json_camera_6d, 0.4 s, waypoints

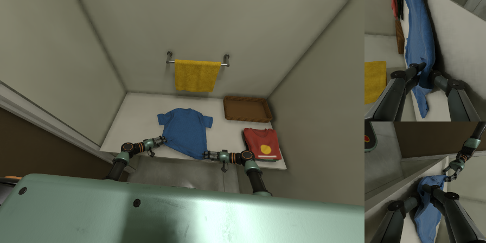R 142 216 756, -87 7 48, -43 -57 -70, 0, tips 0 -6 146, 12 2 147, -12 6 148. L -118 129 813, 78 -14 61, -38 68 63, 0, tips 0 7 146, 12 -4 148, -12 -4 146. Base. Head 5 57. Camera 790, 0 -54 -84
{"right": {"position": [0.142, 0.216, 0.756], "rotation": [-0.224, 0.818, -0.531, -0.430, -0.571, -0.699], "gripper": 0.000, "thumb": [0.000, -0.006, 0.146], "index": [0.012, 0.002, 0.147], "middle": [-0.012, 0.006, 0.148]}, "left": {"position": [-0.118, 0.129, 0.813], "rotation": [0.502, 0.722, -0.476, -0.375, 0.678, 0.632], "gripper": 0.000, "thumb": [0.000, 0.007, 0.146], "index": [0.012, -0.004, 0.148], "middle": [-0.012, -0.004, 0.146]}, "base": [0.000, 0.000, 0.000], "head": [0.087, 0.995]}

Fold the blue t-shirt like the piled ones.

{"right": {"position": [0.142, 0.216, 0.756], "rotation": [-0.223, 0.818, -0.530, -0.430, -0.571, -0.699], "gripper": 0.000, "thumb": [0.000, 0.025, 0.126], "index": [0.012, -0.021, 0.133], "middle": [-0.012, -0.021, 0.133]}, "left": {"position": [-0.118, 0.125, 0.807], "rotation": [0.502, 0.723, -0.476, -0.375, 0.677, 0.633], "gripper": 0.017, "thumb": [0.000, 0.023, 0.145], "index": [0.012, -0.022, 0.147], "middle": [-0.012, -0.022, 0.147]}, "base": [0.000, 0.000, 0.000], "head": [0.088, 0.995]}
